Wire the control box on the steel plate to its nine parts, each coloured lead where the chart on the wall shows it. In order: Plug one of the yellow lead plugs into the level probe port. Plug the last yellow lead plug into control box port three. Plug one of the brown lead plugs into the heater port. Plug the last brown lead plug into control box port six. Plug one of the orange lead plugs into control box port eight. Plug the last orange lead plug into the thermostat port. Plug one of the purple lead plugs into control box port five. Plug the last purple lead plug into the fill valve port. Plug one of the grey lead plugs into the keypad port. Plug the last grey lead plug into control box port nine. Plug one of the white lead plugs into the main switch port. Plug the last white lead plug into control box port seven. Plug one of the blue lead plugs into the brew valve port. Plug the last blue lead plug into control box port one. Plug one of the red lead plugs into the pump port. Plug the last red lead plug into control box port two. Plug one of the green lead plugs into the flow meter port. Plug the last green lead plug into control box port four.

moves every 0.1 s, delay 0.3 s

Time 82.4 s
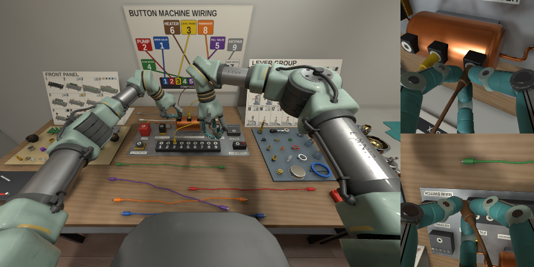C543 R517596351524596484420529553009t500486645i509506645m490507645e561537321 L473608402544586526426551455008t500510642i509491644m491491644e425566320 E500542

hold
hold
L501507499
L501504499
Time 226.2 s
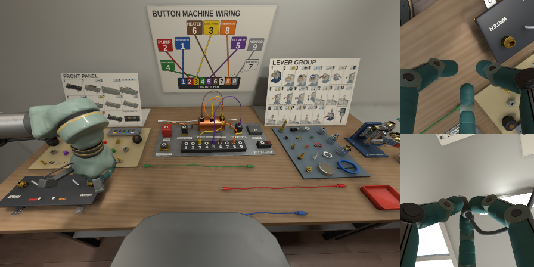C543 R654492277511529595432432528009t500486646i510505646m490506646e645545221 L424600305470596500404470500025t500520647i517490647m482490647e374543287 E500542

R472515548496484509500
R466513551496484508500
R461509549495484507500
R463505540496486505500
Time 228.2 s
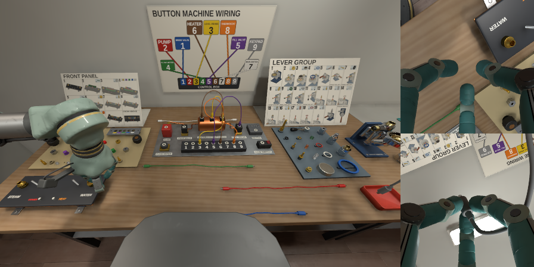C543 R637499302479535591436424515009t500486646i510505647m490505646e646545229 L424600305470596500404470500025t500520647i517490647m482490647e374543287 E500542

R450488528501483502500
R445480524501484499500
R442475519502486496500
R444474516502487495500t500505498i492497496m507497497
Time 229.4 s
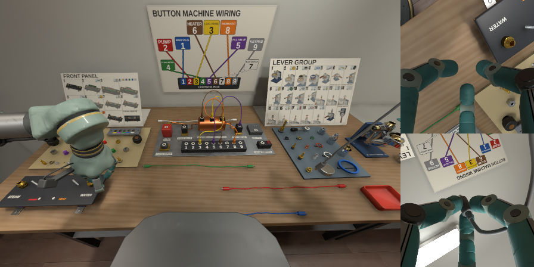C543 R606492318449534579436424492010t500486647i511505647m489506647e641523224 L424600305470596500404470500025t500520647i517490647m482490647e374543287 E500542

Rm503498499
Ri496499498
R501508501498499502500m503499498
R506528507495496507500i497499498
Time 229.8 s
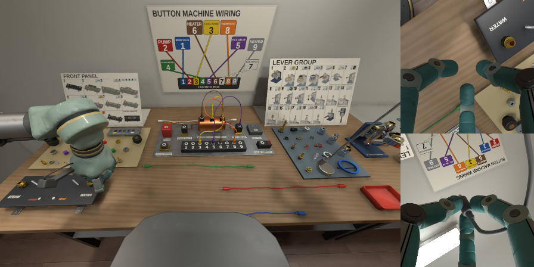C543 R606491318449534579436424492010t500486647i511505648m489506647e641523225 L424600305470596500404470500025t500520647i517490647m482490647e374543287 E500542

R510548513492494513500m503499499
R511562517489492516500i497499499
R502561520488490515500i496498498
R485552522489488510500m504498498
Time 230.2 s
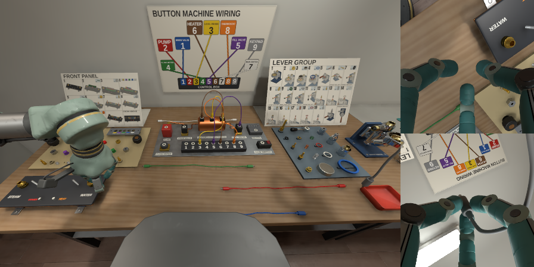C543 R606494319448534578438422492010t500485647i511506647m489506647e642525226 L424600305471596500404471500025t500520647i517490647m482490647e374543287 E500542

R465538524490486504500m503498498
R448524524491484498500i496499499
R438514524492483495500
R433510525493483494500
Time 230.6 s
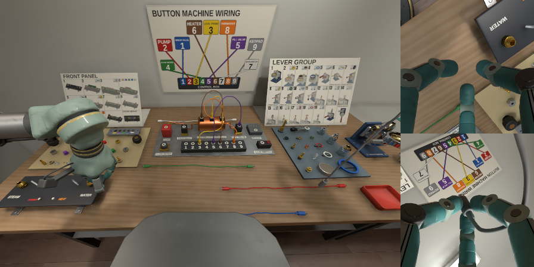C543 R607514325434533568452412497010t500486647i511506647m489506647e645541233 L424600305470596500404470500025t500520647i517490647m482490647e373543286 E500542

R432507523494484493500e475446540
R431503518495486490500m503499499e471449541
R430497511497487486500
R428491503499489481500
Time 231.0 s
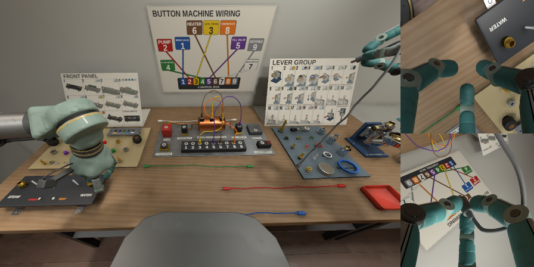C543 R590521333425542551450414496010t500486647i511506648m489506647e641524238 L424600305471596500404471500025t500520647i517490647m482490647e374543287 E500542

R427487497500490478500
R426485493501491477500i497499498
R427484492501492477500e441444520
R429484491501492477500e442454522
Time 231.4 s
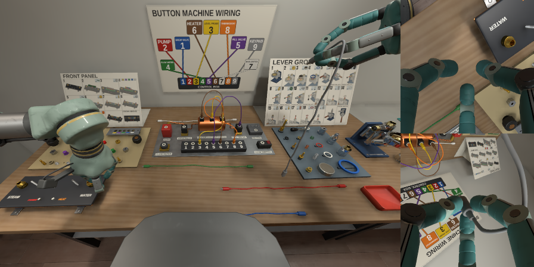C543 R568522338425554537439421492010t500486647i511506648m489506647e630506249 L424600305470595500405470500025t500520647i517490647m482490647e374543286 E500542

R436485490502494477500t500501500e447464521
R448486488505498478500t500502500i496498499e455472515
R460488487507502479500t500502499e469484514
R470490487508504481500e482496521
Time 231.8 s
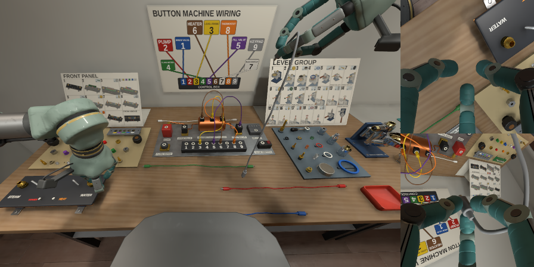C543 R542517335440574530420442484011t500486647i511506647m489506647e608485257 L424600305471596500404471500025t500520647i517490647m482490647e374543287 E500542

R476491487508505482500t500502499e490510537
R480493489507504485500e494522552
R486493493506504489500e496530558
R493493496e497524544
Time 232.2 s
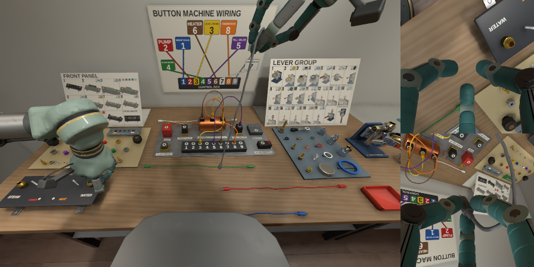C543 R530515332458584535409462482010t500486647i511506648m489506647e601481260 L424600305471596500404471500025t500520647i517490647m482490647e374543286 E500542

R498494498503502498500
hold
hold
hold
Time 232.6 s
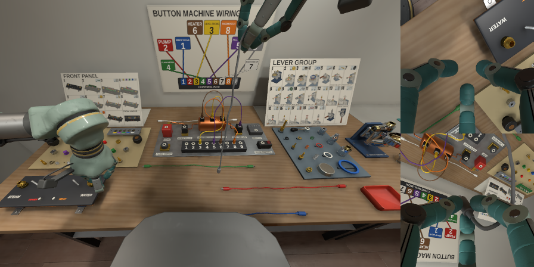C543 R524513330472586542404477484010t500486647i511506648m489506647e600488276 L424600305471596500404471500025t500520647i517490647m482490647e374543286 E500542

hold
R501499500
hold
hold
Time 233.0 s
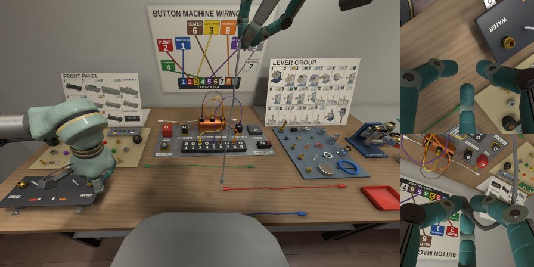C543 R524512330473586543404478484010t500486647i511506648m489506647e600489278 L424600305471596500404471500025t500520647i517490647m482490647e374543286 E500542

hold
hold
R502499498
hold
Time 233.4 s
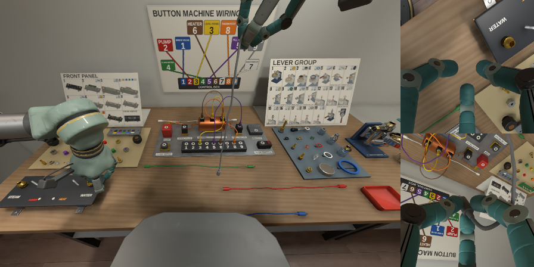C543 R524512330473586543404477484010t500486647i511506648m489506647e600489277 L424600305471596500404471500025t500520647i517490647m482490647e374543286 E500542

hold
hold
hold
R501498499
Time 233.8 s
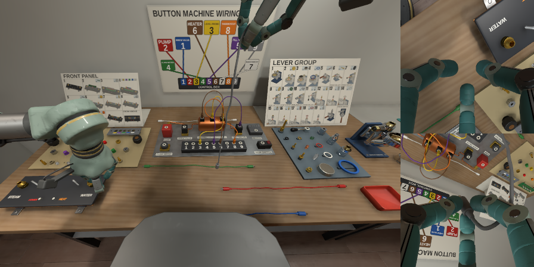C543 R525512330473586543404478484010t500486647i511506648m489506647e600489277 L424600305471596500404471500025t500520647i517490647m482490647e374543286 E500542

hold
hold
hold
hold
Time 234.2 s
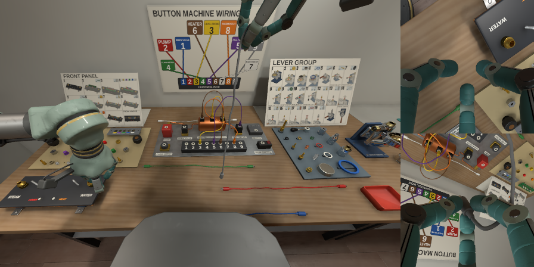C543 R525512330473586543404478484010t500486647i511506648m489506647e600489277 L424600305471596500404471500025t500520647i517490647m482490647e374543286 E500542

hold
hold
hold
hold
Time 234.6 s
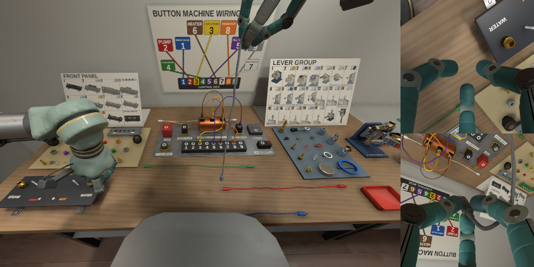C543 R525512330473586543404477484010t500486647i511506648m489506647e600489277 L424600305471596500404471500025t500520647i517490647m482490647e374543286 E500542

hold
hold
hold
hold
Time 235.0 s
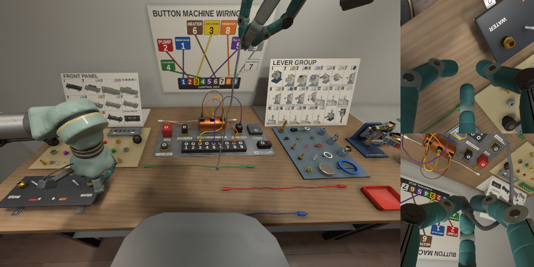C543 R525512330473586543404478484010t500486647i511506648m489506647e600489277 L424600305471596500404471500025t500520647i517490647m482490647e374543286 E500542

hold
hold
hold
hold
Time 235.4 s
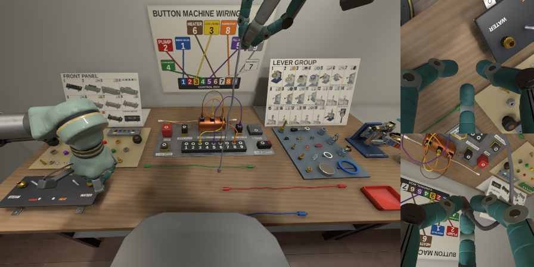C543 R525512330473586543404478484010t500486647i511506648m489506647e600489277 L424600305471596500404471500025t500520647i517490647m482490647e374543286 E500542

hold
hold
hold
hold
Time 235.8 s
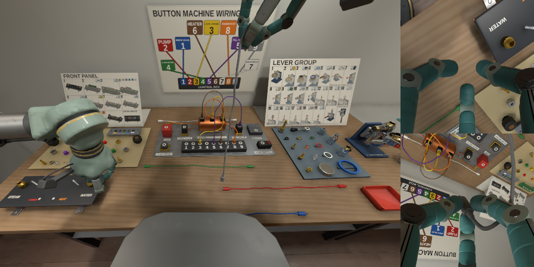C543 R525512330473586543404478484010t500486647i511506648m489506647e600489277 L424600305471596500404471500025t500520647i517490647m482490647e374543286 E500542

R500499498
R499499498e498504507
Re498505508 L501499500
hold
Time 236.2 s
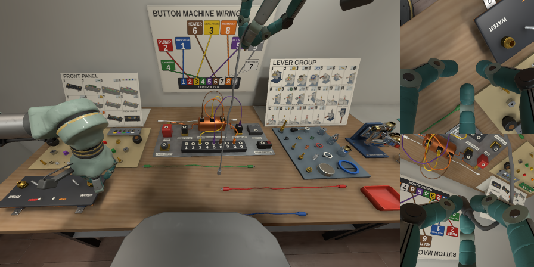C543 R525512330473586543404478484010t500486647i511506648m489506647e600489277 L424600305471596500404471500025t500520647i517490647m482490647e374543286 E500542

R500499499500501500500
hold
L500498499
hold
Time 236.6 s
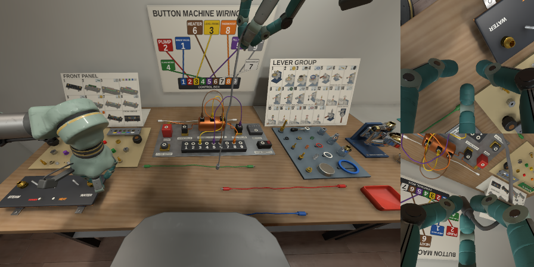C543 R524512330473586543404477484010t500486647i511506648m489506647e600490279 L424600305471596500404471500025t500520647i517490647m482490647e374543286 E500542

hold
hold
hold
L501499499
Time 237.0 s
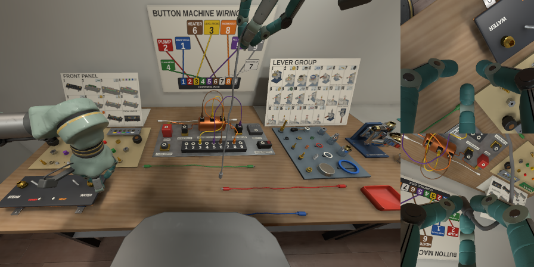C543 R524512330473586543404478485010t500486647i511506648m489506647e599490279 L424600305471596500404471500025t500520647i517490647m482490647e374543286 E500542

hold
hold
hold
hold
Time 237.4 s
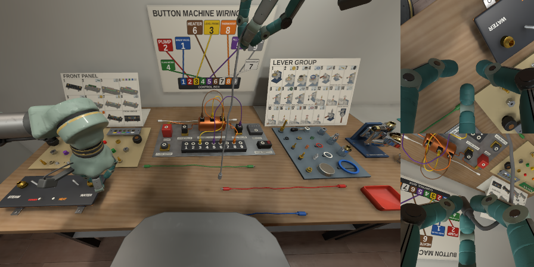C543 R524512330473586543404478485010t500486647i511506648m489506647e599490279 L424600305471596500404471500025t500520647i517490647m482490647e374543286 E500542

hold
hold
hold
hold
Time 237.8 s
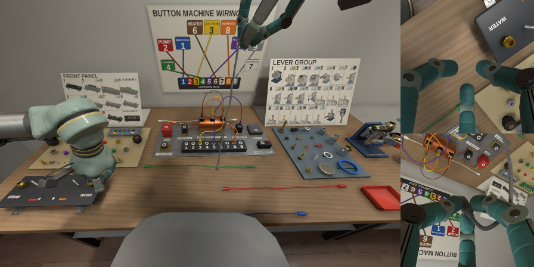C543 R524512330473586543404478485010t500486647i511506648m489506647e599490279 L424600305471596500404471500025t500520647i517490647m482490647e374543286 E500542

hold
hold
hold
hold
